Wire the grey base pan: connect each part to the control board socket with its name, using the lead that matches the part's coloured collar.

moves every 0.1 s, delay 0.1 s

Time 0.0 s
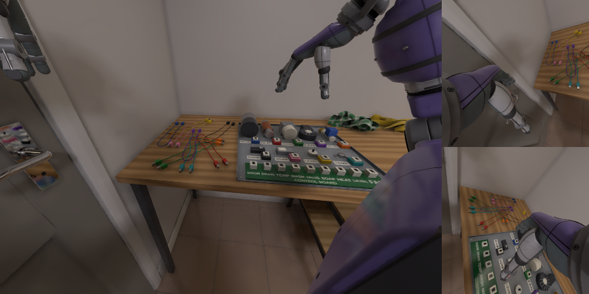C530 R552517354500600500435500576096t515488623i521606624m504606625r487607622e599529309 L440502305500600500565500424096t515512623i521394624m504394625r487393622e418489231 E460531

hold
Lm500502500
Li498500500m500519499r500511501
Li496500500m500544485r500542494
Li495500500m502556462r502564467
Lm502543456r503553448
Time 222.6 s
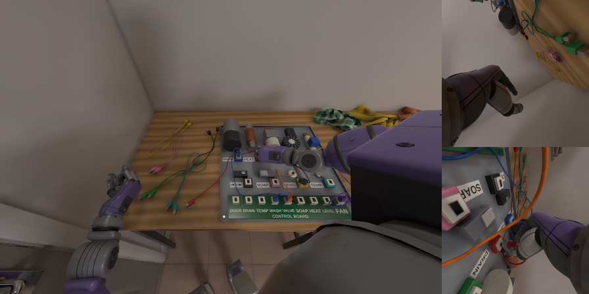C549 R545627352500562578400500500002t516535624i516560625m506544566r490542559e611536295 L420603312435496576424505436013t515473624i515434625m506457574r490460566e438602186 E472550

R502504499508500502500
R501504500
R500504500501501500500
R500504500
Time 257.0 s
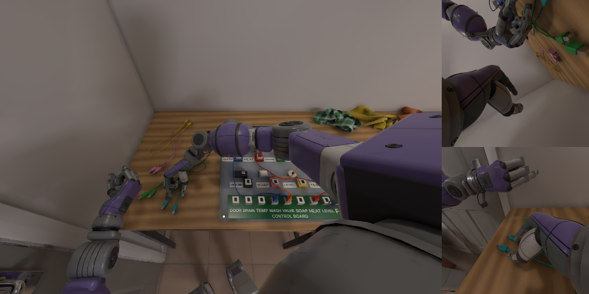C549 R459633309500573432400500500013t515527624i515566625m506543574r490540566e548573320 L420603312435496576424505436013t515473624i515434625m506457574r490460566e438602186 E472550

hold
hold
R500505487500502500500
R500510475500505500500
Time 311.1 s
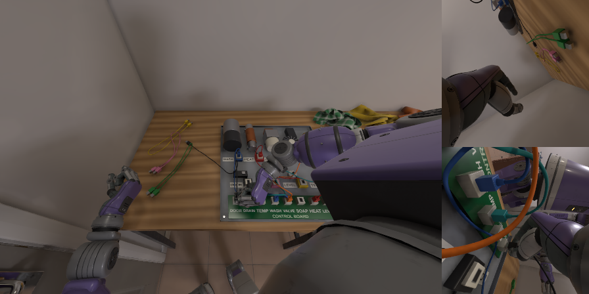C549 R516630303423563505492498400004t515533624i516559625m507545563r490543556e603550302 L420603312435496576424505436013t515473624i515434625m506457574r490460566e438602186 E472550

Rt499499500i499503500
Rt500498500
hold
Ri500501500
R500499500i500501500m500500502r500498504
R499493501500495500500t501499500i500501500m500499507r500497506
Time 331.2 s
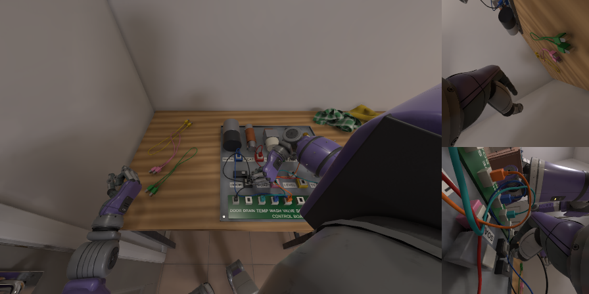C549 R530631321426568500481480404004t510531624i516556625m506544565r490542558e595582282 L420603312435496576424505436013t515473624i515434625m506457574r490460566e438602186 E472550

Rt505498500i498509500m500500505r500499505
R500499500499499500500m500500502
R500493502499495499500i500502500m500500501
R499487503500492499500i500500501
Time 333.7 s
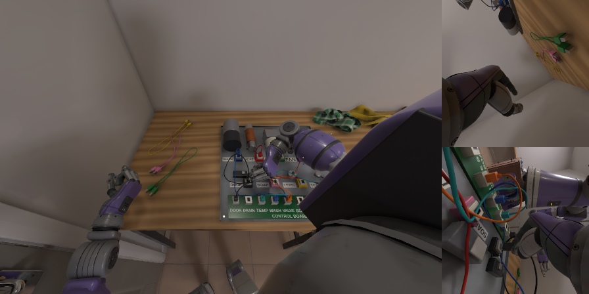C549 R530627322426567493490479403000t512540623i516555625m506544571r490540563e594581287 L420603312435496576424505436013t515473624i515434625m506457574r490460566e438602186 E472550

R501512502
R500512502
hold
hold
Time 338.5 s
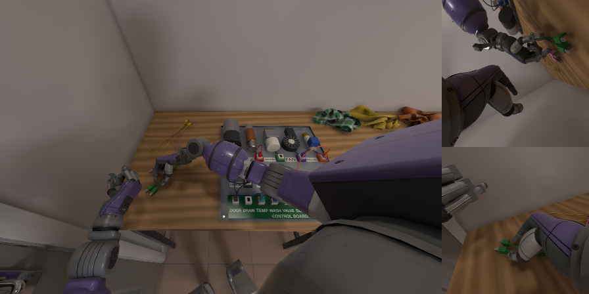C549 R440635321463573442416500554013t515527624i515567625m506544574r490540566e542595299 L420603312435496576424505436013t515473624i515434625m506457574r490460566e438602186 E472550

R501513494
R500509498
R494504501
R489502503
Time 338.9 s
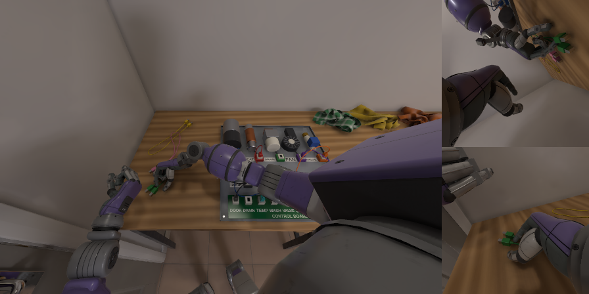C549 R440640319467573440413500549013t516527624i515567625m506544574r490540566e540595299 L420603312435496576424505436013t515473624i515434625m506457574r490460566e438602186 E472550

R490501498t499501500
R495501491
R498501488t499504500i500498500
R498501490t500507499i501494499m500500498r500500498
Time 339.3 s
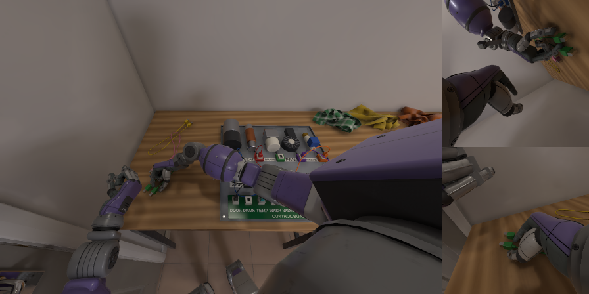C549 R437640317467573440413500549012t516528624i515566625m506544574r490540566e538595298 L420603312435496576424505436013t515473624i515434625m506457574r490460566e438602186 E472550

R497501495t500511497i501489497m500500497r500500497
Rt500510497i501490497m500500497
Rm500500497r500500497
R500500501t499502500i500498500m500500497r500500497
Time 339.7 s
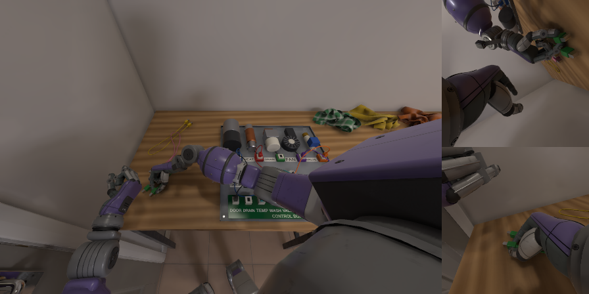C549 R436640315467573440413500549002t517535623i516560624m507544571r490540563e538595297 L420603312435496576424505436013t515473624i515434625m506457574r490460566e438602186 E472550

Rt499499501i500500501m500500497
Rt499499500m500500497r500500497
R500499500t499501500i500498500m500500497r500501498
R500495500t499502499
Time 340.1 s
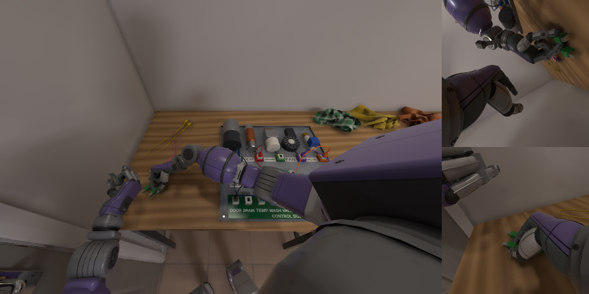C549 R436640316467573440413500549004t516534624i516561625m507544567r490541560e537595297 L420603312435496576424505436013t515473624i515434625m506457574r490460566e438602186 E472550

R500488500
R500478500t500503499i500498499m500500501
R501469500t500503500
R509463503501500500500
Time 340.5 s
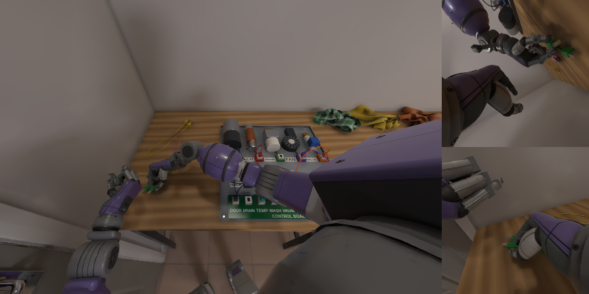C549 R436633315467573440413500549003t516534623i516560625m507544566r490541559e539595298 L420603312435496576424505436013t515473624i515434625m506457574r490460566e438602186 E472550

R521460506502499502500t501504499i501496499
R537462510505499506500t501505499i501495499m500500499
R549467512509499509500t501506498i501494498m500501498r500501499
R556473513513500510500t501507498i501493498m500500497r500501498e562491496
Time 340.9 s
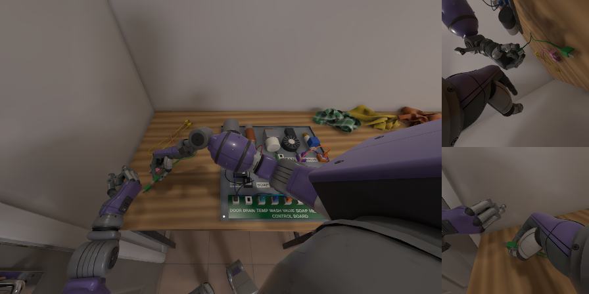C549 R447618319463575445413492548002t516535624i516560625m507544567r490541559e549593302 L420603312436496576424505436013t515473624i515434625m506457574r490460566e438602186 E472550

R559477513515501510500t501508498i501492498m500500497
R561482514517501508500m500500498r500501498
R562484514519502506500t500509497i501491497
R560488514521503503500
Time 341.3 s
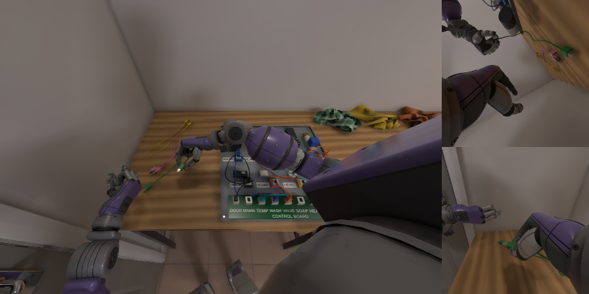C549 R471608325453580464416471545002t516535624i516560625m507544563r490543556e576587298 L420603312436496576424505436013t515473624i515434625m506457574r490460566e438602186 E472550

R559490514522503501500m500501499
R561492514523503499500
R560494513523503496500
R558496513524503494500e539461472
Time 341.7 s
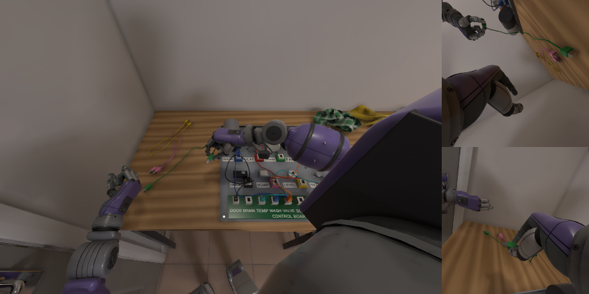C549 R496604332451587493418457538002t516535623i516559624m507545563r490543556e600573289 L420603312436496576424505436013t515473624i515434625m506457574r490460566e438602186 E472550

R557497513525502491500e527482460
R557500513525502489500e518495454
R561503514526502486500e513500451
R561507515526501483500e508501456
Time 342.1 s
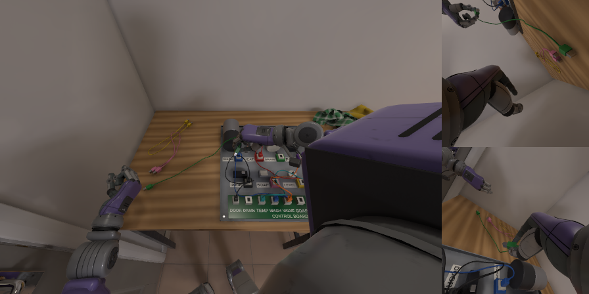C549 R520603338463589527413457524002t516535623i516559624m507545563r490543556e612563274 L420603312436496576424505436013t515473624i515434625m506457574r490460566e438602186 E472550

R562510515526500481500
R559512514525498480500
R559517514524497479500
R556523514523497478500t502509497
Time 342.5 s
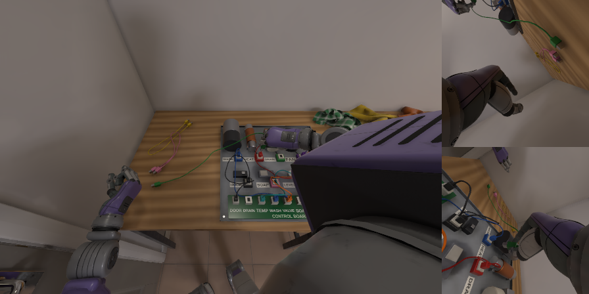C549 R545607345485580558404475509002t516535623i516559624m507545563r490543556e615564257 L420603312436496576424505436013t515473624i515434625m506457574r490460566e438602186 E472550

R554529513522496478500t502506499i501494499
R543534511515497484500t502507498i501493498
R532535508507499492500t501506499i501494499
R519531505t500505499i501495499m500499501e492513500
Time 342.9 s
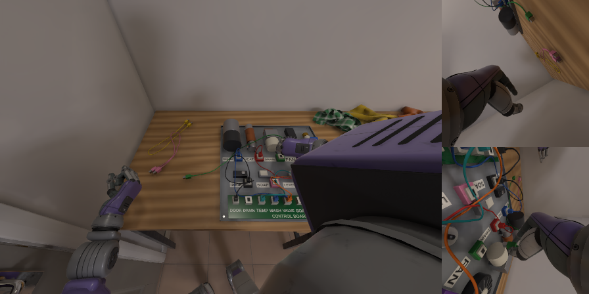C549 R566618351500565576400499501003t517535624i516560625m507545562r490543556e611569248 L420603312435496576424505436013t515473624i515434625m506457574r490460566e438602186 E472550

R509524502500500499500t500503499i501497499m500499502r500499501e493511502
R503515501m500499503r500499502e495508502
Ri500496499r500499503e498503501
Rt500504499m500500502
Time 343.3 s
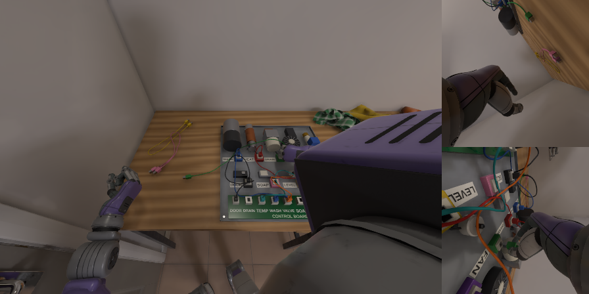C549 R570627352501564577400500501003t517534624i516560625m507544565r490542557e608574248 L420603312435496576424505436013t515473624i515434625m506457574r490460566e438602186 E472550

hold
hold
R500500500
R500501500
R501503500498498501500
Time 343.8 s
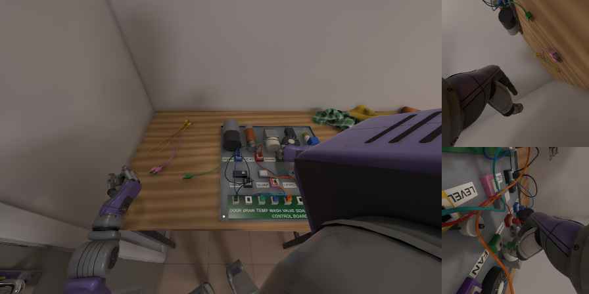C549 R570627352501564577400500501003t516534624i516560625m507544566r490542559e608574248 L420603312435496576424505436013t515473624i515434625m506457574r490460566e438602186 E472550

R502504501496496502500
R502504501
R501504501
R500504499500501500500
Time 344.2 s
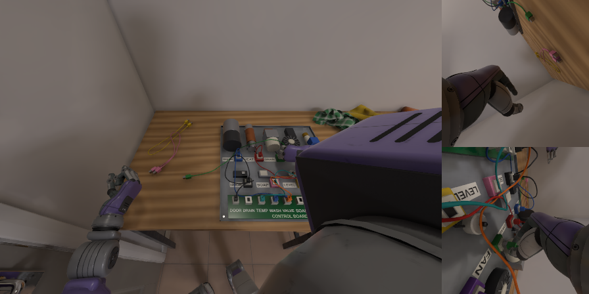C549 R570629352497567574400498497003t516534624i516560625m507544566r490542559e608575250 L420603312435496576424505436013t515473624i515434625m506457574r490460566e438602186 E472550

R500504499500502500500
hold
hold
R500501501t501506499i501493498
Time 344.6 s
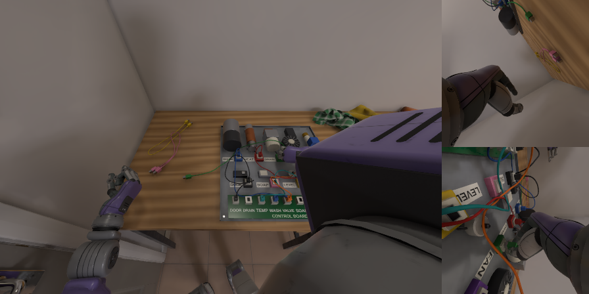C549 R570630352498567574400498499003t516535624i516560625m507544566r490542559e607576250 L420603312435496576424505436013t515473624i515434625m506457574r490460566e438602186 E472550

R500503501500502500500t502509498i502490497m499500499r500500499
R501504500500504500500t502511497i502488496m500500498r500501498
R501505500500505500500t502513496i502486495m500501498
R501505500500504500500t502514495i502485494m500501498r500501498
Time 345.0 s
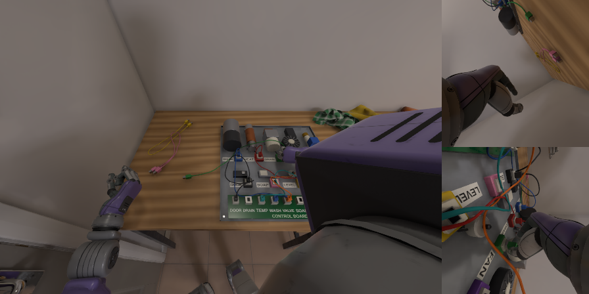C549 R570630352501567574400498503001t516535624i516559625m507544565r490543558e607576249 L420603312435496576424505436013t515473624i515434625m506457574r490460566e438602186 E472550

R502506500500503500500
R502507500
Rt503513496m500500499
hold
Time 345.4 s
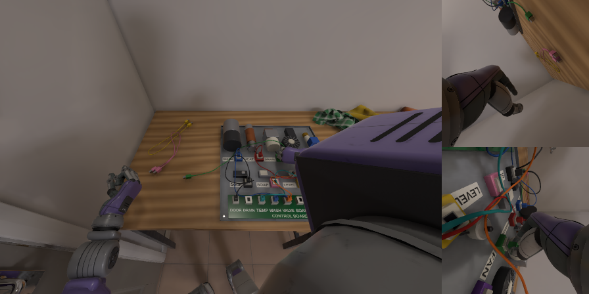C549 R571631352503566575400498506001t515536624i516560625m507545563r490543556e607576248 L420603312435496576424505436013t515473624i515434625m506457574r490460566e438602186 E472550

hold
R501501500t504515494i503482493
R499499500t504515495i503483494
R499499501t501505498i501494498
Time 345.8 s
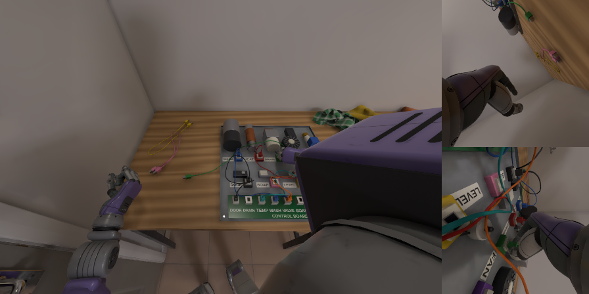C549 R570631352503567575400498506001t515536624i516560625m507545563r490543556e607576248 L420603312435496576424505436013t515473624i515434625m506457574r490460566e438602186 E472550

R500499501t499500500i500501500
Rt499499500i500502500
Rt499499500i499502500
Rt499498500i499502500
Ri500502500
hold
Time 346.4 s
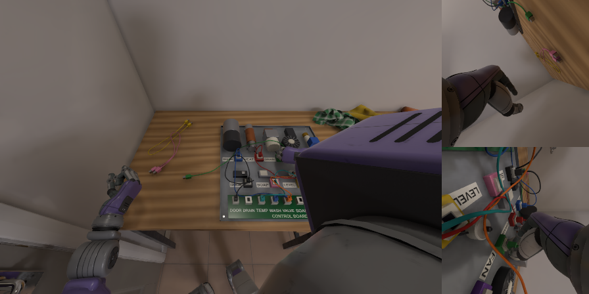C549 R570631352503567575400498506006t515533624i515563625m507545563r490543556e607576248 L420603312435496576424505436013t515473624i515434625m506457574r490460566e438602186 E472550

R500499500500499500500t500497500m500499505r500498504
R500494500500495500500m500499504r500499505
R500489500500491500500m500499508r500499505
R500488501500493500500m500500505r500499505
R500491501r500499505
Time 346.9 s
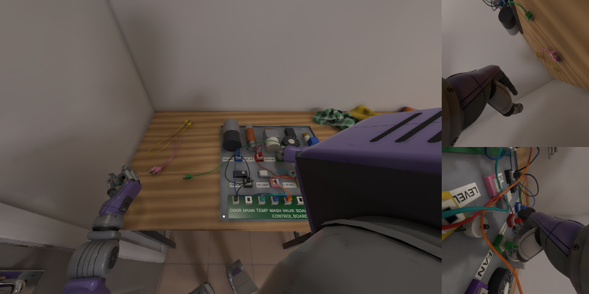C549 R570629352498567575400498500009t514530624i516564625m507544567r490542561e607575249 L420603312435496576424505436013t515473624i515434625m506457574r490460566e438602186 E472550

R500495500t501499500m500500502r500499504
Rm499500502
hold
Rt500502500i500499500m500500503
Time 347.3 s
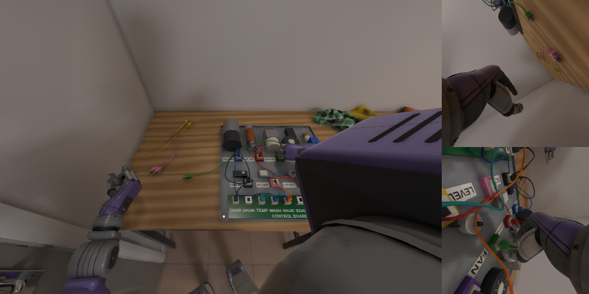C549 R570626352497567574400498497010t515529624i516564625m506544572r490541566e608574250 L420603312435496576424505436013t515473624i515434625m506457574r490460566e438602186 E472550

Rt500504500i500497500m500500502
hold
Rt500504500i500496500
Rt500503500i500496500
Rt500503500i500496500
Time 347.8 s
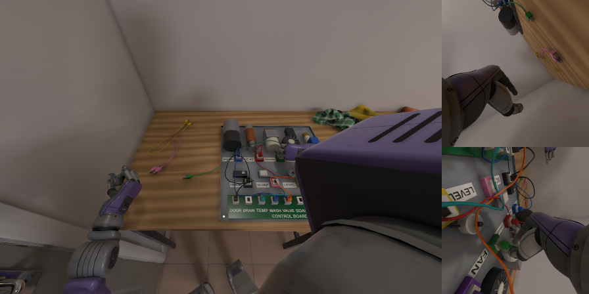C549 R570626352497567574400498497004t515533624i516561625m506544574r490541566e608574250 L420603312435496576424505436013t515473624i515434625m506457574r490460566e438602186 E472550

Rt499503500i500496500
Rt500503499i500497499
Rt501511496i502489496m500500498r500500498
Rt501500500i500499500m500500501r500499500
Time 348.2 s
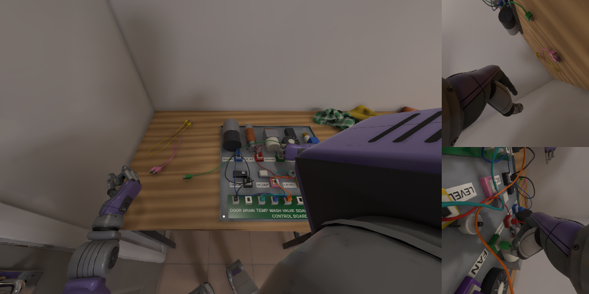C549 R570626352497567574400498497000t515537624i516556625m506544574r490541566e608574250 L420603312435496576424505436013t515473624i515434625m506457574r490460566e438602186 E472550

Rt501504499i501496499m500500499r500500499
Rt500504499m500500498r500500499
R500501500m500500497r500500497
R501504500m500500497r500500497
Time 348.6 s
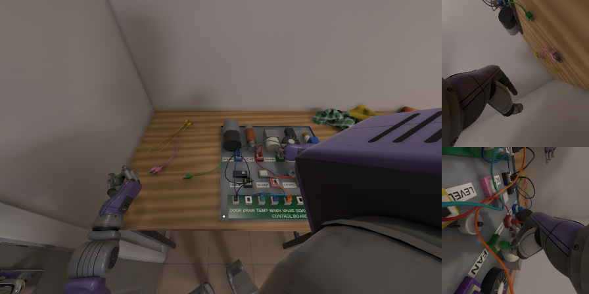C549 R570626352497567574400498497000t516538623i517554625m506544573r490540565e608574250 L420603312435496576424505436013t515473624i515434625m506457574r490460566e438602186 E472550

R502507500i500496499m500500497r500500497e500500501
R503510499m500500497r500501498e499502501
R503511499t503505499i501494498r500501498
R503511499t503506498i501492497m500500498
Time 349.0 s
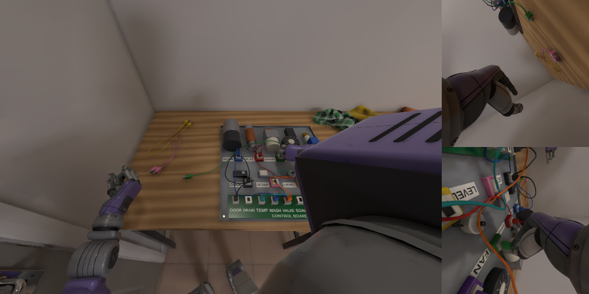C549 R571628352497566575400498497000t513539623i516555625m506544569r490541561e608575250 L420603312435496576424505436013t515473624i515434625m506457574r490460566e438602186 E472550

R504511500t503507498i502490497
Rt503508497i502489496
Rt503509497i502488495m500500499r500500499
Rt503510497i503486495
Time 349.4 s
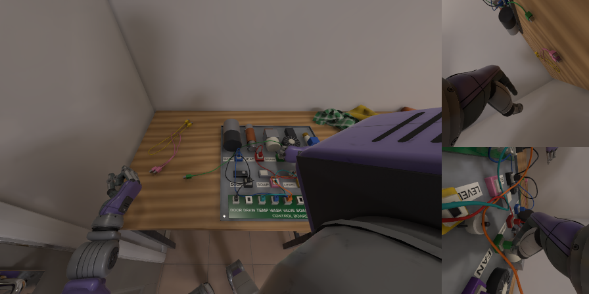C549 R571629352496566575400497497000t514540623i516556625m506544567r490541560e608576250 L420603312435496576424505436013t515473624i515434625m506457574r490460566e438602186 E472550

Rt503510497i503485495m500500499
Rt503511496i503484494r500501499
R502508500
R500501501t502503498i501492496m500500502r500500502
R498495502t502492501i500503499m500499505r500499505
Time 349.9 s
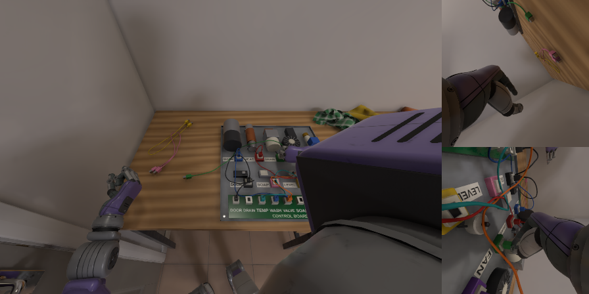C549 R571629352496566575400497497000t514541623i516556625m506544567r490542558e608576250 L420603312435496576424505436013t515473624i515434625m506457574r490460566e438602186 E472550

R499495502499500499500t501487501i499510500m500501504r500499506
R499494500t501487502i499512501m500501504r500499505
R500493496t500492501i499509501m500500502r500499503
R500488492i500503501m500500502
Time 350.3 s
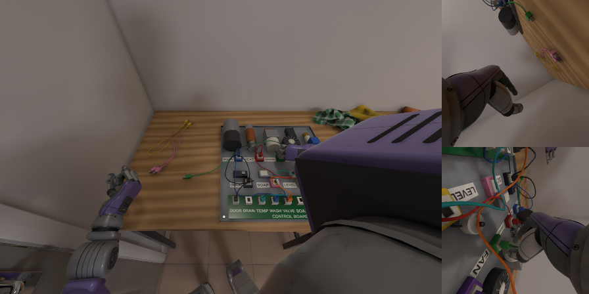C549 R570626352497567574400498497012t515528624i515565625m506545572r490541565e609574250 L420603312435496576424505436013t515473624i515434625m506457574r490460566e438602186 E472550

R500480487
R499472485i500499500m500499501
R494464489m500499501e511478490
R485458495498501501500e515472501
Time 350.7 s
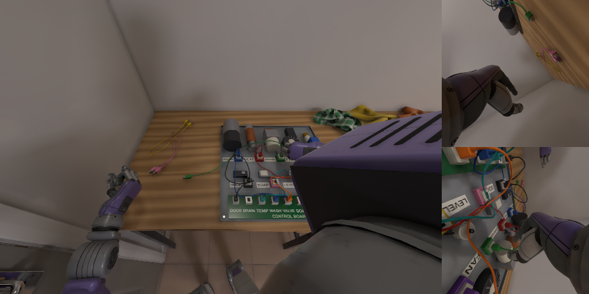C549 R570617347497567574400498497013t515527624i516567626m506544573r490540566e611569245 L420603312435496576424505436013t515473624i515434625m506457574r490460566e438602186 E472550

R472457498493503505500e515470513
R459460497488506510500e511478521
R451469496483508513500e504494526
R447474496481509514500
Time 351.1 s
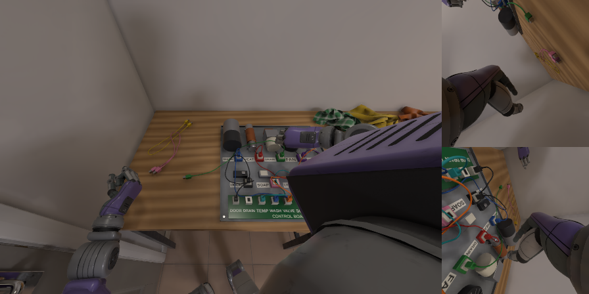C549 R557600345495575566401489504013t515527624i516566625m506543574r490540566e617558248 L420603312435496576424505436013t515473624i515434625m506457574r490460566e438602186 E472550

R444483496479510515500
R443487496479511515500
R442491495478511515500
R443494495478511514500
